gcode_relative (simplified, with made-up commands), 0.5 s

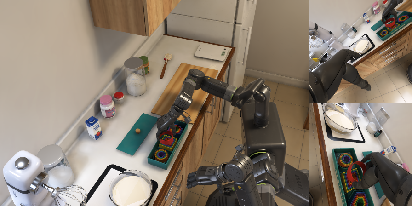R 491 -14 105, -1 0 -100, 91 42 -1, 47, tips 15 5 125, 15 88 126, 7 45 62, -10 43 56, -22 42 51. L 303 374 283, 0 0 -100, -94 34 0, 96, tips 15 12 123, 21 -106 124, 4 -106 125, -13 -107 122, -28 -104 102. Base. Camera 372 1023 1331, 11 -72 -69, -99 -10 -6

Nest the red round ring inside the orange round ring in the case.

T1 G91 G1 X19.8 Y61.7 Z-23.4 A-0.3 B-0.1 C0.8 S32.4
T2 G91 G1 X0.1 Y-0.1 Z0.0 A-0.1 B0.1 C0.0 S96.0
